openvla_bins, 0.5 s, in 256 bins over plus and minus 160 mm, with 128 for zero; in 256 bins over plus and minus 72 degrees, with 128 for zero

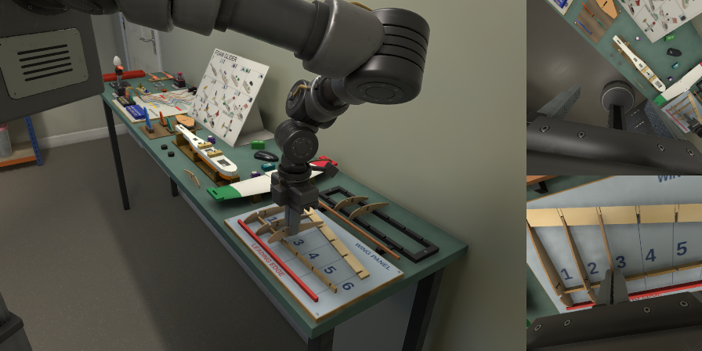R 64 117 862, 0 89 46, 52 39 -76, 2. L -341 -474 1110, 0 89 46, 88 22 -42, 110. Base. Camera 548, 0 -89 -46

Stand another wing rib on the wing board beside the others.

128 135 132 128 128 128 0 128 128 128 128 128 128 255 128 128 128
